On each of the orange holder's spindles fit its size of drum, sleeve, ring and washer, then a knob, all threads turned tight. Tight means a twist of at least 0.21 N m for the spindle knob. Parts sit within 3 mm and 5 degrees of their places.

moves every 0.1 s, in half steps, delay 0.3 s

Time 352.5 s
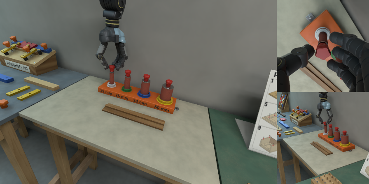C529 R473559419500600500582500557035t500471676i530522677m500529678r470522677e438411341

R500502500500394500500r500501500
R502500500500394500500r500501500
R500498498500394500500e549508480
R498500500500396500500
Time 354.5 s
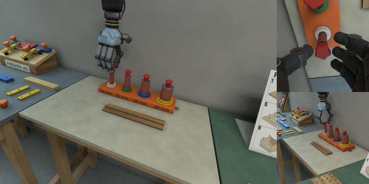C529 R473559419501600500457500409035t500470676i530528677m500528678r470528678e484424324

R498500500t500505500i500497500m500501500r500496500
R500500500500500500500t500503499i500501500m500499500r500499500
Rt500507497i500499499m500496498r500498499
R498500498500506500500t500510496i500497499m500493498r500497499
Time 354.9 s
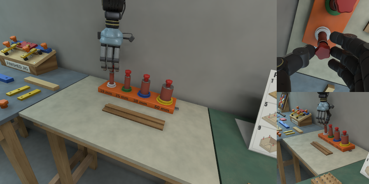C529 R473559419500600500500500400026t500474676i530521677m500524678r470522678e490429322

R498500498500538500500
R498500498502574500500t500510496i500496499m500493498r500496499
R497500496502596500500t500510497
R497498496500602500500e460472511
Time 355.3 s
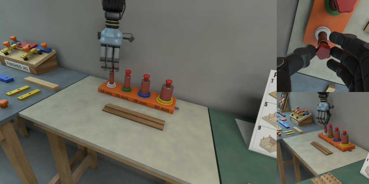C529 R473559420500600500499500400024t500476675i530520677m500524678r470520677e490429322

R498500498500604500500i500499500
R498498498500604500500
R496498498500604500500m500493499
R496498498500604500500
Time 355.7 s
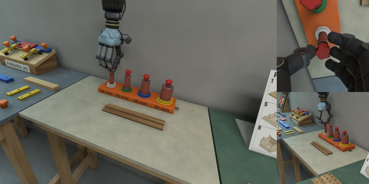C529 R473559419500600500437500422024t500476675i530516676m500523677r470516676e483424324

R496498498502604500500
R496498498502606500500
R496498500500606500500
R496498500500608500500m500493498
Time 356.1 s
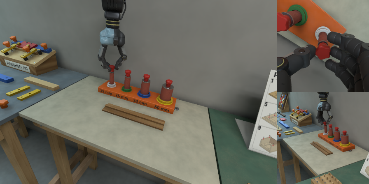C529 R473559419500600500402500483024t500476676i530516676m500523678r470516676e474419327

R496498500500608500500t500511496i500499500m500492498r500499500
R496496500500608500500
R496496502500608500500
R496496502502608500500r500499500e456488515
